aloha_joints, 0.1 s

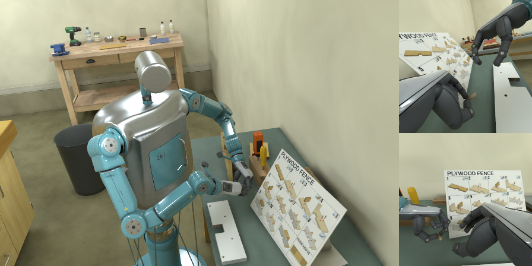R joints 32 12 -47 112 36 -66 48, 398 94 141, -25 59 -77, 91 40 2, 34, tips 15 18 124, 24 66 126, 6 68 126. L joints 0 59 -30 130 27 -37 58, 375 176 73, 5 -49 -87, -98 12 -13, 0, tips 18 -35 106, 19 -53 108, 6 -45 64. Torso joints 331. Base. Camera 1045 -877 1055, -56 68 -47, 79 60 -8
[0.005, 1.025, -0.518, 2.271, 0.477, -0.643, 1.011, 0.00, 0.018, -0.035, 0.106, 0.019, -0.053, 0.108, 0.006, -0.045, 0.064, 0.557, 0.213, -0.825, 1.957, 0.627, -1.144, 0.833, 0.36, 0.015, 0.018, 0.124, 0.024, 0.066, 0.126, 0.006, 0.068, 0.126, 0.331, 0.000, 0.000, 0.000]

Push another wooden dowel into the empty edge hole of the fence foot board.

[-0.065, 0.899, -0.439, 2.293, 0.363, -0.715, 1.186, 0.00, 0.018, -0.038, 0.105, 0.019, -0.049, 0.106, 0.006, -0.045, 0.064, 0.562, 0.196, -0.843, 1.896, 0.621, -1.054, 0.911, 0.23, 0.015, 0.029, 0.124, 0.024, 0.064, 0.126, 0.006, 0.064, 0.126, 0.331, 0.000, 0.000, 0.000]
